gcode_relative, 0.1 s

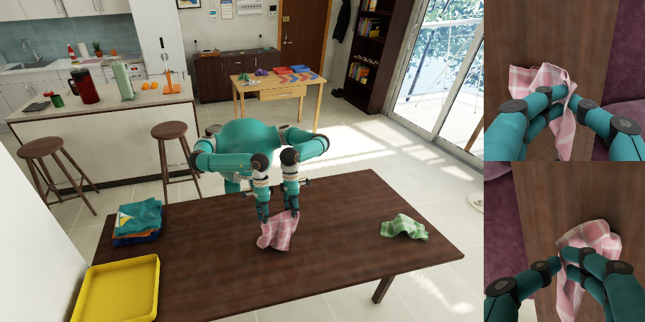R 658 -57 212, 30 -1 -95, -95 -1 -30, 0, tips 0 -10 144, 12 5 145, -12 6 145. L 654 61 214, 30 1 -96, 96 1 30, 0, tips 0 11 146, 12 -4 147, -12 -6 147. Base. Camera 1296 -240 959, -81 14 -58, 20 98 -5

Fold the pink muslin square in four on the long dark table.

G4 P0
